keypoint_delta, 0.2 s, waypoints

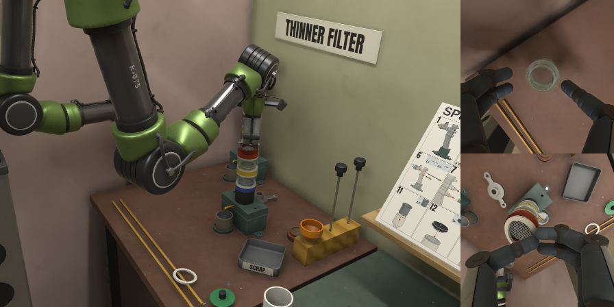R 74 431 1008, 0 100 0, -2 0 -100, 0, tips 0 -7 129, 12 6 130, -12 6 130. L -222 636 1196, -19 98 11, 98 19 -1, 64, tips 0 41 140, 12 -40 141, -12 -40 141. Base. Camera 695, 2 42 91, 100 -5 0

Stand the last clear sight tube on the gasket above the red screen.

R497505490505497525505501525t500504497i500498499m500498498 L501515501495498500504500500t500500500i500500500m500500500
